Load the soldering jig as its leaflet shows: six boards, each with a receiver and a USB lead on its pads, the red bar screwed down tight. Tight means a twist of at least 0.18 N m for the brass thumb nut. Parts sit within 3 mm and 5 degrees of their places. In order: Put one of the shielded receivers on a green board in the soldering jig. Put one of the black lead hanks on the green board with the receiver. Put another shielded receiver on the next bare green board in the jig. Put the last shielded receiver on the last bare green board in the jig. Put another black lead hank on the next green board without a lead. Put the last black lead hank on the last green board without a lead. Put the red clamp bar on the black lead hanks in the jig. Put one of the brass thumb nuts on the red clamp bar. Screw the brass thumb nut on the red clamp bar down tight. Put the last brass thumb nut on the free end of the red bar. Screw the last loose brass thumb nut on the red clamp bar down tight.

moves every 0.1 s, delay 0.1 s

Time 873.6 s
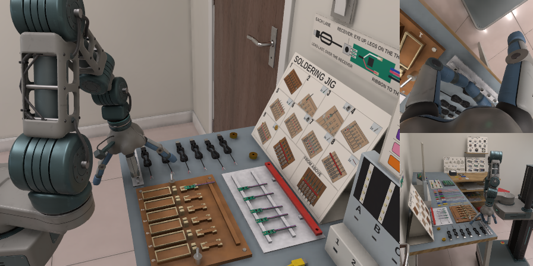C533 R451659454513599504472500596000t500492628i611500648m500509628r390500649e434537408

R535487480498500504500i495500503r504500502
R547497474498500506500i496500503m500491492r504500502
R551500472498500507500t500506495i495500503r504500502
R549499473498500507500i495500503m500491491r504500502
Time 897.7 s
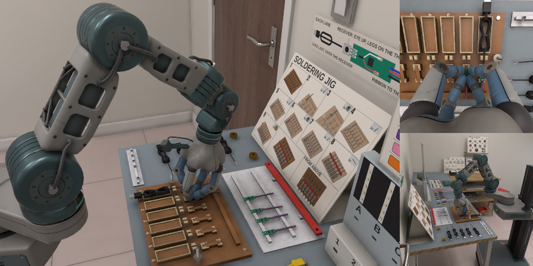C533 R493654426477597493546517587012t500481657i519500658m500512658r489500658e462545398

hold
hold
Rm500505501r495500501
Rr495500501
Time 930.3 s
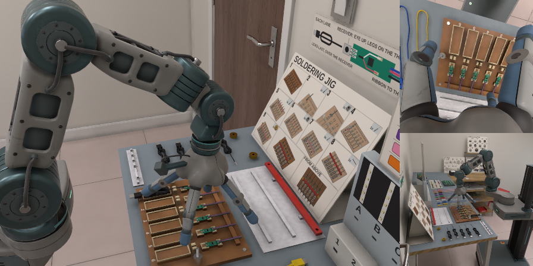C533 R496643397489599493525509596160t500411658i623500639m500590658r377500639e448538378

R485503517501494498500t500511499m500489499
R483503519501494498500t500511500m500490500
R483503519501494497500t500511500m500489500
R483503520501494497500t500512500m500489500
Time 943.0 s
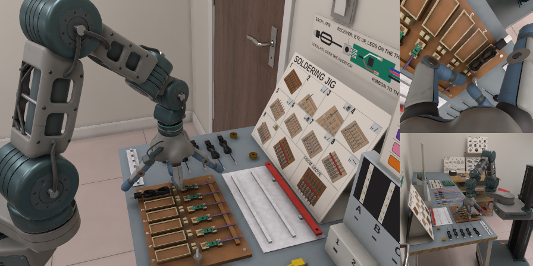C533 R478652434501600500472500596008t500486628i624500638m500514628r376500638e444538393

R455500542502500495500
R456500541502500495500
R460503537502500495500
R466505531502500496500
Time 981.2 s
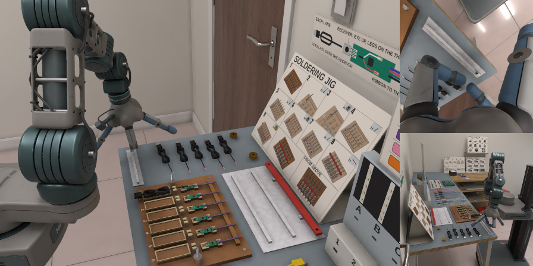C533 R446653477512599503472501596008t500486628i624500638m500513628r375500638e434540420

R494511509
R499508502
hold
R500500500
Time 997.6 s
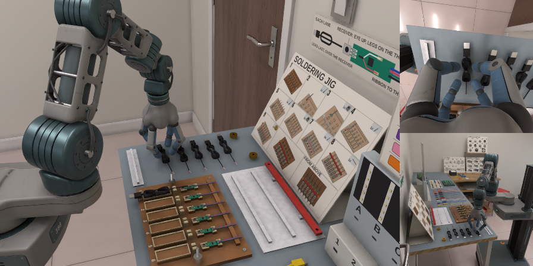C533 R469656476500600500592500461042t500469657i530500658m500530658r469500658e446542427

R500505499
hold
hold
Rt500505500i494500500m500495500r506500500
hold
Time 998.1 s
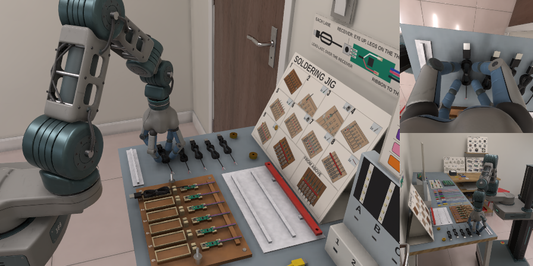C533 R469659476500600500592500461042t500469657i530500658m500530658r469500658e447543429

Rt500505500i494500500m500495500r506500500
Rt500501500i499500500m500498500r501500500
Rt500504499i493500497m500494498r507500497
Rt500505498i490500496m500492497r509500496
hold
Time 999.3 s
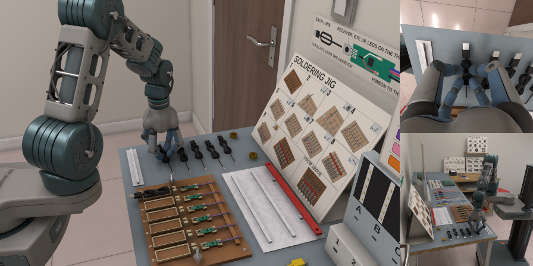C533 R469658476500600500592500461025t500478656i521500656m500521656r478500656e447543428

R500475499
R500468497
R501470489499493500500i487500494m500488494r513500494
R501478480499485500500
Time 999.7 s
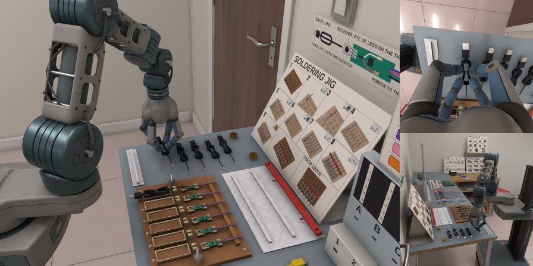C533 R469649475500600501592500461025t500478656i520500656m500521656r479500656e444539423

R502488469500476500500
R502495460500470500500
R502499455500466500500
R503500454499465500500
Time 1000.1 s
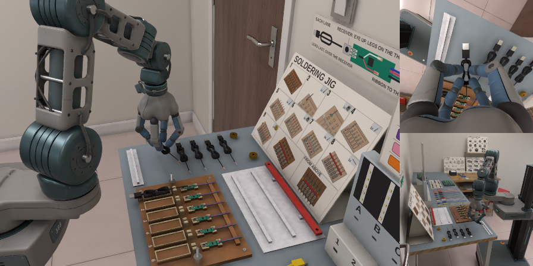C533 R469642463501600501600499493025t500478656i520500656m500521656r479500656e442536410

R503500454499465500500
R503500454499465501500
R502500454499465501500
R502500454499466500500
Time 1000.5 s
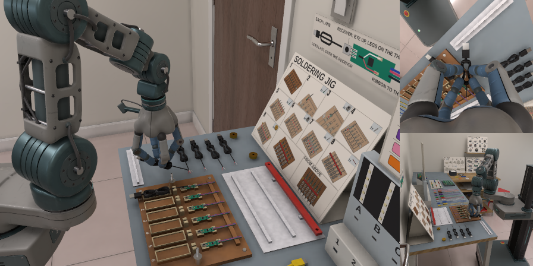C533 R470642443500600501590499543025t500478656i521500656m500521656r479500656e438533395

R502501457500467500500
R502503463500470500500
R502507472499478500500
R501512481499485500500e503502493
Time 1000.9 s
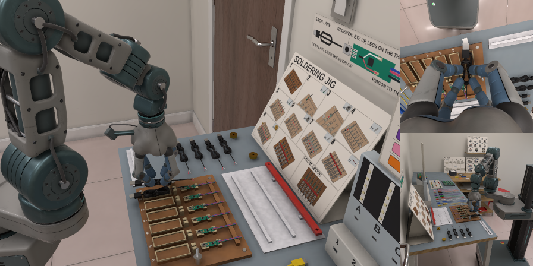C533 R471643425500600501560499580025t500478656i521500656m500521656r479500656e434532382

R501514490499492500500e507504499
R500514495
R500509499
hold
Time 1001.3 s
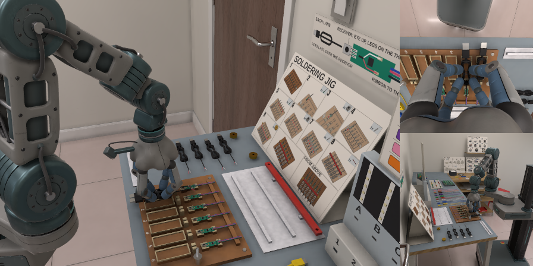C533 R471649419500600500547500588025t500478656i521500656m500521656r479500656e436534381

hold
hold
R500505500500501500500
R500509500500502500500
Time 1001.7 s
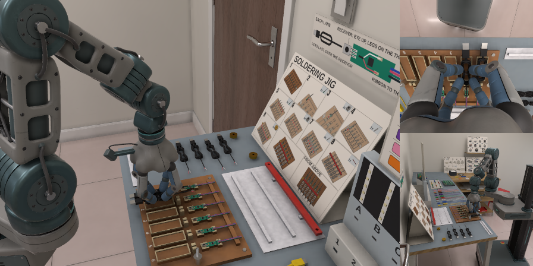C533 R471649419500600500548500588025t500478656i521500656m500521656r479500656e436534381

R500509500
R500507500
hold
R500501500
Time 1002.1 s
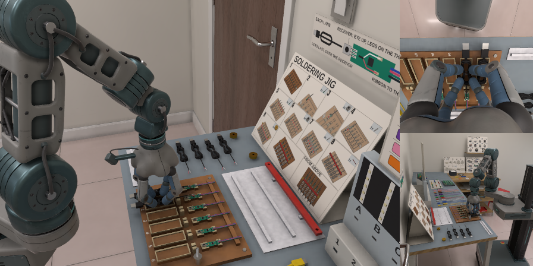C533 R471653419500600500549500587025t500478656i521500656m500521656r479500656e438534384

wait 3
Rt500504498i492500496m500492496r509500496
Rt500499500i500500499m500499499r501500499
Rt500496501i505500501m500504501r496500501
Ri506500501m500505501r495500501
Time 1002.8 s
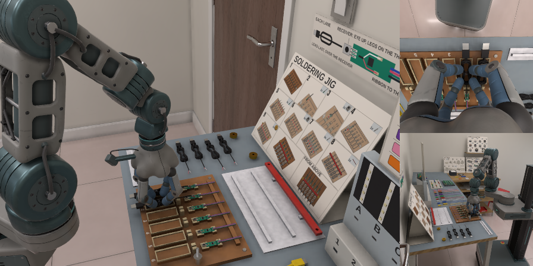C533 R471653419500600500549500587025t500478656i521500656m500522656r479500656e438534384

Rm500505502
R500499500t500499501m500503501
R500497500
R500495500
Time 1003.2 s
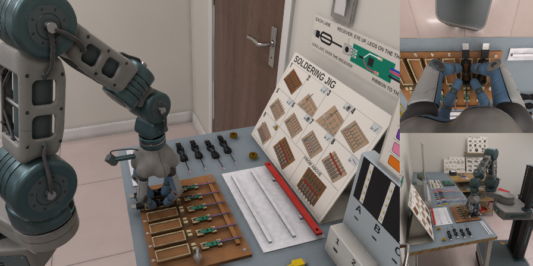C533 R471653419500600500549500587034t500474657i526500657m500526657r474500657e438534384

R500493500
R500493500
R500496500
hold
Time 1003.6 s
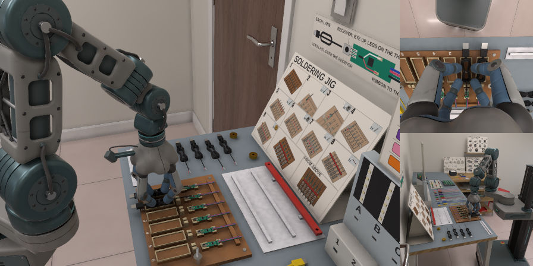C533 R471650419500600500549500587034t500474658i527500657m500527658r474500657e436534382

hold
R501491503t500496500i504500500m500504500r496500500
R501483506500502500500
R502483513500509500500m500503500
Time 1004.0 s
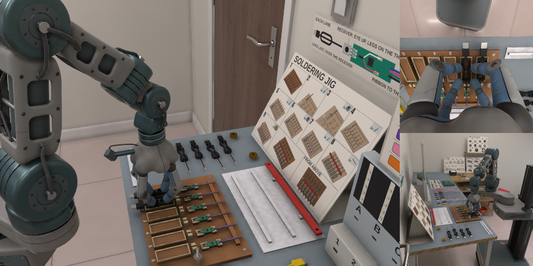C533 R471649420500600500549500587036t500473658i527500657m500528658r473500657e436534381

R504489521500518500500
R507495531500526500500
R508498538500530500500e514506524
R507500541500531500500
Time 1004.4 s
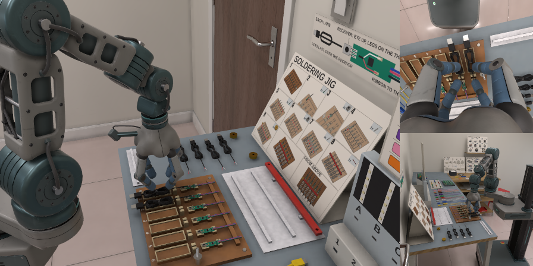C533 R473644428500600500569500573042t500470658i530500657m500530658r470500657e437533385

R507500541501532500500
R508500543501532500500
R508500542500532500500
R507500541500532500500
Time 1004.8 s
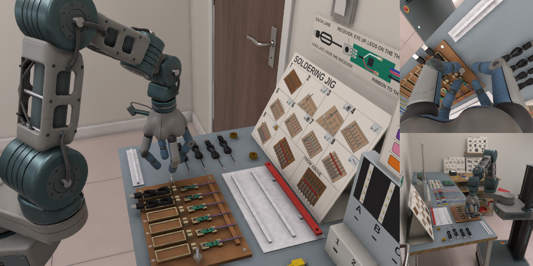C533 R477643446500600500594500533042t500470658i530500657m500531658r470500657e443537398

R507500541501532499500
R508500541501532499500
R508501540501531500500
R507503534501528500500
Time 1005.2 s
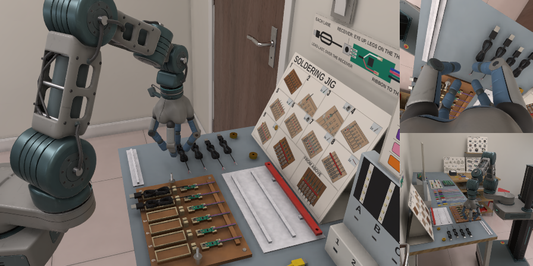C533 R480643464500600500599500486042t500470658i530500657m500531658r470500657e448540412

R505506527500523499500
R503513519500515499500
R502520513501507500500
R501519506501502500500
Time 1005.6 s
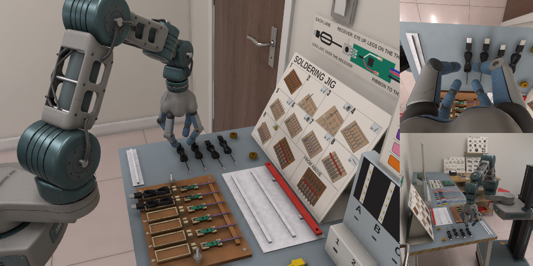C533 R482645475500600499590500455042t500470658i530500657m500531658r470500657e451544423

R501514501
R500507499
hold
hold
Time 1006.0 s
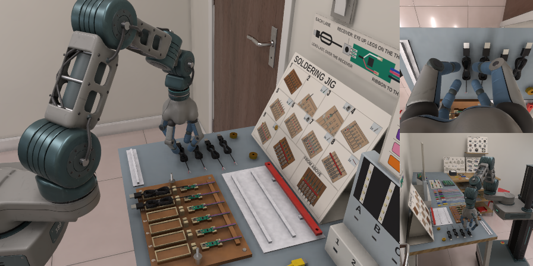C533 R483653478500600500588500452042t500470658i530500657m500531658r470500657e453547426

R500500500
R500502500
R500507499
R500513499
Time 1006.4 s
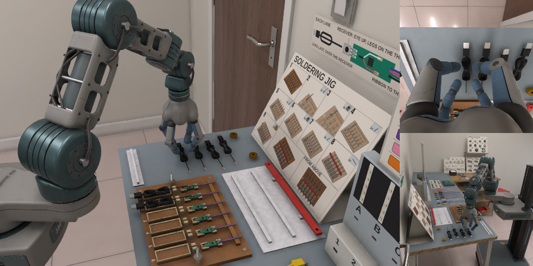C533 R483653478500600500588500452042t500470658i530500657m500531658r470500657e453547426

R500513499
R500510500
R500505500
hold
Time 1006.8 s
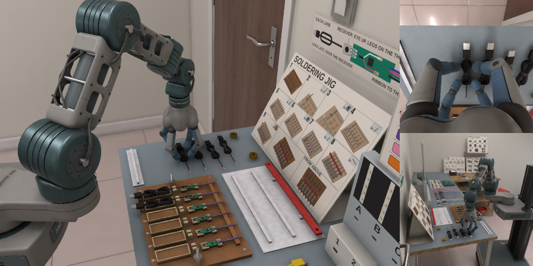C533 R483658477500600500588500452042t500470658i530500657m500531658r470500657e454549428

hold
Rt500506500i496500500m500495500r504500500
hold
Rt500506500i496500500m500495500r504500500
Rt500501499i496500500m500494499r504500500
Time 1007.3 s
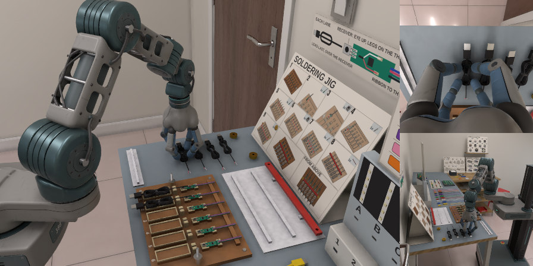C533 R483658477500600500588500452033t500475658i527500657m500527658r473500657e454549428

Rt500500499i501500500m500499499r505500500
Rt500504499i497500499m500496499r503500499
Rt500507498i492500497m500492497r507500497
Rm500491497
Rr506500497
Rt500504499i495500498m500493497r505500498
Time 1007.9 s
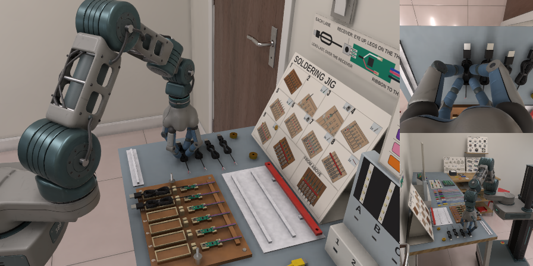C533 R483658477500600500588500452023t500479656i523500656m500521656r478500656e454549428

R500496499t500505498i494500497m500493497r506500497
R500489499i493500497m500492496r507500497
R500477500t500506497i491500496m500490495r508500496
R499469498t500507497i490500496m500489495r510500496
R499470491500495500500
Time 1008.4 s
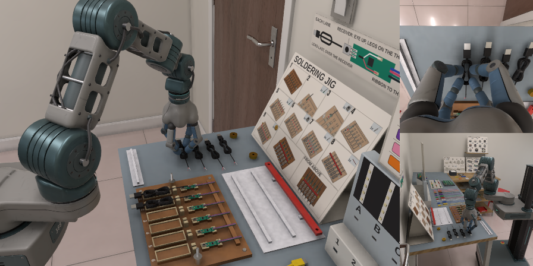C533 R483653477500600500588500452023t500480656i522500656m500521656r478500656e453547426

R498476482500489500500t500508497i489500495m500488495r511500495
R497486471500480500500
R495494461499473500500
R494499454499469500500
